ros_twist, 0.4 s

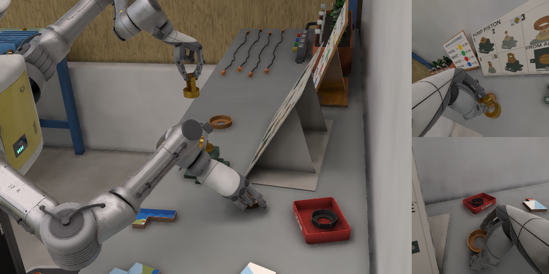R 736 -138 838, 42 40 -81, 68 -73 -1, 48, tips 11 7 134, 17 95 136, 7 47 80, -11 43 71. L 565 233 1027, 0 0 -100, -89 -45 0, 9, tips 17 -38 134, 27 -63 135, 7 -63 135, -11 -47 60. Base. Camera 755 -1181 1557, -10 88 -46, 99 7 -7

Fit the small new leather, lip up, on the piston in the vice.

right_twist: {linear: {x: 0.000, y: 0.000, z: 0.000}, angular: {x: 0.00, y: 0.00, z: 0.00}}
right_gripper: {position: 0.030}
right_thumb: {thumb_x: 0.003, thumb_y: 0.031, thumb_z: 0.000}
right_index: {index_x: -0.002, index_y: -0.036, index_z: 0.000}
right_middle: {middle_x: 0.000, middle_y: 0.000, middle_z: 0.000}
right_ring: {ring_x: 0.000, ring_y: 0.000, ring_z: 0.000}
left_twist: {linear: {x: 0.000, y: 0.000, z: 0.000}, angular: {x: 0.00, y: 0.00, z: 0.00}}
left_gripper: {position: 0.000}
left_thumb: {thumb_x: 0.000, thumb_y: 0.000, thumb_z: 0.000}
left_index: {index_x: 0.000, index_y: 0.000, index_z: 0.000}
left_middle: {middle_x: 0.000, middle_y: 0.000, middle_z: 0.000}
left_ring: {ring_x: 0.000, ring_y: 0.000, ring_z: 0.000}
cmd_vel: {linear: {x: 0.000, y: 0.000}, angular: {z: 0.000}}
